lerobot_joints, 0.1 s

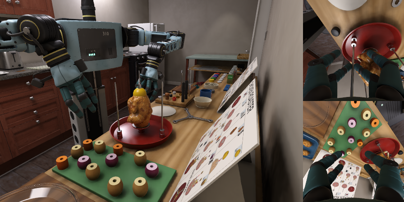R joints 81 76 -76 116 96 -74 -107, 464 -257 1014, 21 31 -93, -83 56 -1, 52, tips 18 -34 131, 19 34 131, -19 34 131, -19 -34 131. L joints 84 57 -96 133 87 -61 -109, 339 76 937, -2 -40 -92, 100 -4 0, 60, tips 18 38 131, 19 -38 132, -19 -10 130, -19 8 130. Torso joints 708. Base. Camera 929 -463 1197, -66 67 -34, 71 70 -2
{"right_j1.pos": 81.2, "right_j2.pos": 76.0, "right_j3.pos": -76.2, "right_j4.pos": 115.8, "right_j5.pos": 96.3, "right_j6.pos": -74.3, "right_j7.pos": -107.1, "right_grip.pos": 46, "right_thumb_x.pos": 18.4, "right_thumb_y.pos": -34.0, "right_thumb_z.pos": 131.2, "right_index_x.pos": 18.6, "right_index_y.pos": 33.8, "right_index_z.pos": 130.9, "right_middle_x.pos": -18.6, "right_middle_y.pos": 34.0, "right_middle_z.pos": 130.8, "right_ring_x.pos": -18.6, "right_ring_y.pos": -34.3, "right_ring_z.pos": 131.1, "left_j1.pos": 83.8, "left_j2.pos": 57.4, "left_j3.pos": -96.0, "left_j4.pos": 132.6, "left_j5.pos": 87.4, "left_j6.pos": -61.3, "left_j7.pos": -108.7, "left_grip.pos": 53, "left_thumb_x.pos": 18.3, "left_thumb_y.pos": 38.3, "left_thumb_z.pos": 131.4, "left_index_x.pos": 18.6, "left_index_y.pos": -37.6, "left_index_z.pos": 131.6, "left_middle_x.pos": -18.6, "left_middle_y.pos": -10.4, "left_middle_z.pos": 130.0, "left_ring_x.pos": -18.6, "left_ring_y.pos": 7.8, "left_ring_z.pos": 129.7, "t1.pos": 708.4, "forward.pos": 0.0, "left.pos": 0.0, "turn_left.pos": 0.0}

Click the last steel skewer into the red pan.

{"right_j1.pos": 81.2, "right_j2.pos": 76.0, "right_j3.pos": -76.2, "right_j4.pos": 115.8, "right_j5.pos": 96.3, "right_j6.pos": -74.3, "right_j7.pos": -107.1, "right_grip.pos": 46, "right_thumb_x.pos": 18.4, "right_thumb_y.pos": -34.7, "right_thumb_z.pos": 131.3, "right_index_x.pos": 18.6, "right_index_y.pos": 33.4, "right_index_z.pos": 130.4, "right_middle_x.pos": -18.6, "right_middle_y.pos": 33.7, "right_middle_z.pos": 130.8, "right_ring_x.pos": -18.6, "right_ring_y.pos": -33.9, "right_ring_z.pos": 131.1, "left_j1.pos": 83.3, "left_j2.pos": 57.3, "left_j3.pos": -96.4, "left_j4.pos": 132.4, "left_j5.pos": 86.5, "left_j6.pos": -60.8, "left_j7.pos": -108.8, "left_grip.pos": 54, "left_thumb_x.pos": 18.3, "left_thumb_y.pos": 38.8, "left_thumb_z.pos": 131.5, "left_index_x.pos": 18.6, "left_index_y.pos": -37.1, "left_index_z.pos": 131.6, "left_middle_x.pos": -18.6, "left_middle_y.pos": -5.1, "left_middle_z.pos": 128.2, "left_ring_x.pos": -18.6, "left_ring_y.pos": 1.9, "left_ring_z.pos": 126.9, "t1.pos": 708.5, "forward.pos": 0.0, "left.pos": 0.0, "turn_left.pos": 0.0}
